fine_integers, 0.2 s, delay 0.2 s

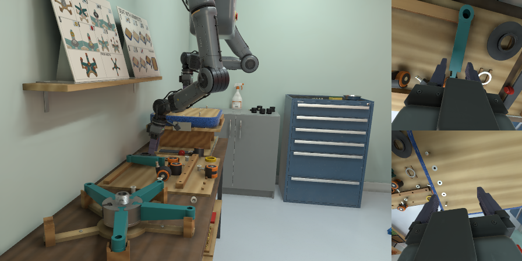R 170 -330 312, 0 0 -100, 0 -100 0, 94. L 258 61 92, 21 0 -98, 2 -100 0, 47. Base. Camera -146 1479 474, 14 -97 -19, -99 -15 3
17003,-32974,31175,-31412,-2,9,9400,25804,6124,9158,-31221,-239,-3310,4702,0,0,0

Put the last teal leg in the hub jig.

17013,-32971,31181,-31411,-2,7,9400,26370,6168,6422,-31230,-102,-3313,4702,1,0,0
